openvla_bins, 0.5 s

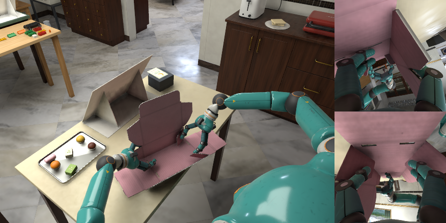R 102 145 1141, -56 80 20, 55 54 -64, 87, tips 0 -53 146, 12 47 147, -12 55 147. L -88 187 1107, 58 -4 82, -49 -82 30, 67, tips 0 43 146, 12 -41 146, -12 -41 146. Base. Camera 897, 1 -77 -64

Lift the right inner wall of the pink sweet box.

117 133 122 130 130 126 192 128 131 128 128 125 128 128 125 127 128 128 128 128 128 128 172 128 128 128 128 128 128 128 128 128 128 128 128
